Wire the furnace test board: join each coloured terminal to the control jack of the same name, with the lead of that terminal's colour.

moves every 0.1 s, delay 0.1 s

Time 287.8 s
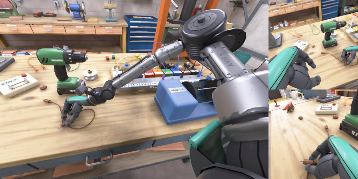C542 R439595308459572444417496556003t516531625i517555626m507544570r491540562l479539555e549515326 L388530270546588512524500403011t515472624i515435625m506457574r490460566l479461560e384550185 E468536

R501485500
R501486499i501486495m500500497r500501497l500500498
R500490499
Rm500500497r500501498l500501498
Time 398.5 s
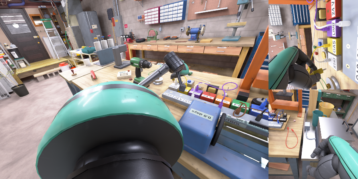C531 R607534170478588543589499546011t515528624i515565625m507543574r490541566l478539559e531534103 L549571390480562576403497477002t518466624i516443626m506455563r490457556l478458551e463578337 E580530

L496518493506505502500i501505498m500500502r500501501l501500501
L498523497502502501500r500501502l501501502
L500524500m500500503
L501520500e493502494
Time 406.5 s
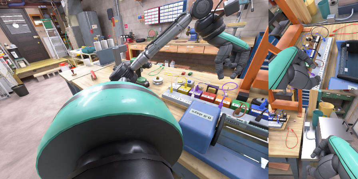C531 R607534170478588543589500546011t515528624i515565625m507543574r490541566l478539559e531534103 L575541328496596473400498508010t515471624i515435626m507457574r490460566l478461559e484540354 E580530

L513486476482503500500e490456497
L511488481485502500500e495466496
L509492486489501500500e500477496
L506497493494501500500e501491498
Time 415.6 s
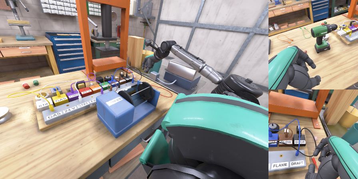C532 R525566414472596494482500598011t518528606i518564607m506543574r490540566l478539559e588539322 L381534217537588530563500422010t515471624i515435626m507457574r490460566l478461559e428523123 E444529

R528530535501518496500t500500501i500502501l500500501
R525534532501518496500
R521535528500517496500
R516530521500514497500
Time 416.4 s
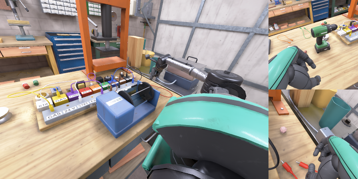C532 R541588435479598504520500598010t517529607i518565608m507543574r490541566l478539560e580538329 L381534217537588530563500422010t515471624i515435626m507457574r490460566l478461559e428523123 E444529

hold
R499511500
R498523501502499500500
R497531502
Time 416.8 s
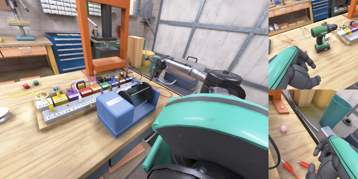C532 R541591435479598505520500598010t517529607i518565608m507543574r490541566l478539560e580538329 L381534217537588530563500422010t515471624i515435626m507457574r490460566l478461559e428523123 E444529

R497532502502499499500
R497525501
R497517500501500500500
R499511500
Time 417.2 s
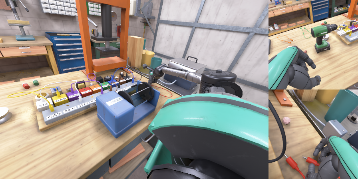C532 R539604435479598507519497598010t517529607i518565608m507543574r490541566l478539560e577538331 L381534217537588530563500422010t515471624i515435626m507457574r490460566l478461559e428523123 E444529

R500507500
R500504500
hold
hold
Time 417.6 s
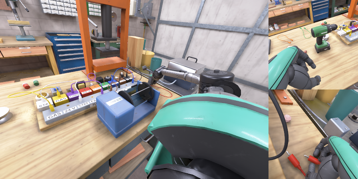C532 R539605436479597507519497598010t518529606i518565608m507543574r490541566l478539560e577539332 L381534217537588530563500422010t515471624i515435626m507457574r490460566l478461559e428523124 E444529

R500504501
R500505501t500502501i500497500
Rt500504501i500495500
Rt500504501i500495500
R500505501t500504501i501495500
Ri501495500
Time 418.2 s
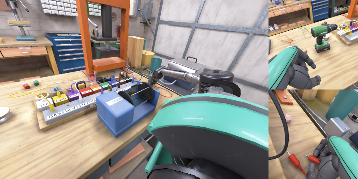C532 R539605436479597507519497598006t518531606i518561608m507543574r490541566l478539560e577539332 L381534217537588530563500422010t515471624i515435626m507457574r490460566l478461559e428523124 E444529

Rt500503501i501495500
Rt499500500i500498499
Rt500503499i500496498m500500499r500500498l500500498
Rt500506498i501494497m500500497r500500497l501500497
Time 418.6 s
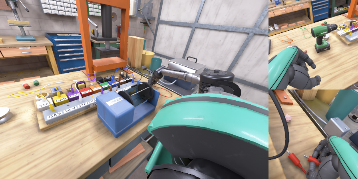C532 R539605436479597507519497598003t518532606i519557608m507543574r490541566l478539560e577539332 L381534217537588530563500422010t515471624i515435626m507457574r490460566l478461559e428523124 E444529

Rt500506498i501493496
R500503501m500500497r500500497l501501497
R500498501i501493497m500500497r500500497
R501492501t500505498m500500497l500500498
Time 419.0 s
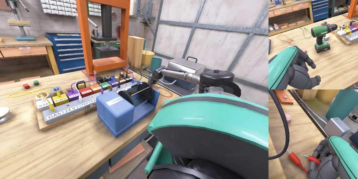C532 R539605435479598507519497598001t518534605i518557608m507543570r490541562l479540556e577539331 L381534217537588530563500422010t515471624i515435626m507457574r490460566l478461559e428523124 E444529

R500487501t500505498i501494497m500500497r500500497l500500498
R500485500t500503499i501495498m500500497l500500498
R500485499t500502499i501496498r499501498l500501498
R500487500m500501499l500501499
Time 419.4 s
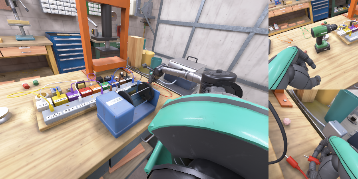C532 R539600435479598507519497598002t518534606i518557609m507543566r491541559l479540553e578538330 L381534217537588530563500422010t515471624i515435626m507457574r490460566l478461559e428523123 E444529

R500492500
Rl500500501
hold
hold
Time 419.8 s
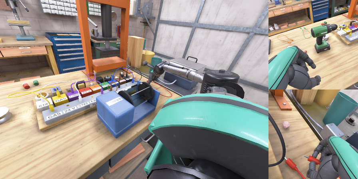C532 R539597435479598507519497598002t518534606i519557609m507544566r490541559l478541553e579538330 L381534217537588530563500422010t515471624i515435626m507457574r490460566l478461559e428523123 E444529

E508502
E531509
E564518
E596527
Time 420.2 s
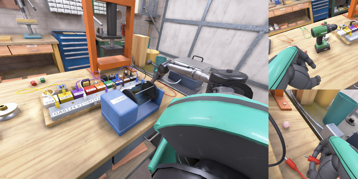C534 R553597432480598509525497597002t518534606i519557609m507544566r490541559l478541553e585537325 L380533225539588527557500418010t515471624i515435626m507457574r490460566l478461559e421522129 E448530

E616532
E619533
E603529
E572520
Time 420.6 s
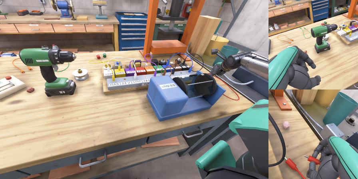C545 R649593380487598518571497571002t518534606i519557609m507544566r490541559l478541553e623533271 L396529288548588504508500400010t515471624i515435626m507457574r490460566l478461559e382518184 E478538

hold
hold
hold
hold
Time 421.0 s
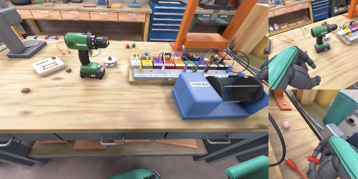C547 R668592359489598519579497561002t518534606i519557609m507544566r490541559l478541553e627532255 L405528302548588497495500400010t515471624i515435626m507457574r490460566l478461559e377517201 E486540

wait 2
R500498500
R500491499499499499500
R499481498497499498500
R498472496495499497500
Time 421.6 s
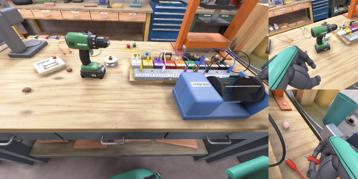C547 R668589359490598518579497561002t518534606i519557609m507544566r490541559l478541553e627532254 L405528302548588497495500400010t515471624i515435626m507457574r490460566l478461559e377517201 E486540

R498465496494498496500e501501498
R498458495493497495500e500501501
R497452495492497495500t500503499i501495498m500500501e499499505
R497448494492497494500t500504498i501494497m499500500r500501500l501500500
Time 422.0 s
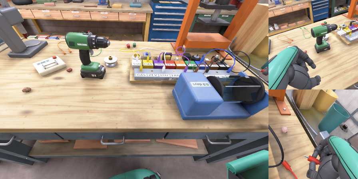C547 R668576357495599511577497564002t518534606i519557609m507544566r490541559l478541553e627532254 L405528302548588497495500400010t515471624i515435626m507457574r490460566l478461559e377517201 E486540

R497447493491497494500m500500499r500501499l501500499
R496446493491497494500t501505497i501493496m500500498r500501498l500501498
R496446494491497493500t501506497m500501498
R496446494491497493500i501492496m500501498r500501498
